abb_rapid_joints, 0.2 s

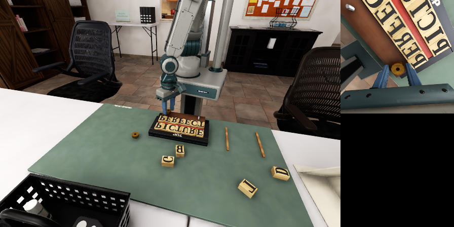R joints -32 32 -33 144 63 19 54, 357 12 62, 0 0 -100, 93 -37 0, 38. Torso joints 495. Base. Camera 927 263 476, -75 -32 -57, -40 92 1
MoveAbsJ [-32.4,31.6,-32.9,144.1,62.9,18.5,53.7], vmax, fine, tool0;
g_MoveTo 37.9;
Set_torso [494.6];
Set_base [0.0,0.0,0.0];

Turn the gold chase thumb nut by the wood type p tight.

MoveAbsJ [-25.9,29.6,-25.7,144.0,54.4,15.1,30.2], vmax, fine, tool0;
Set_base [0.1,0.0,0.0];
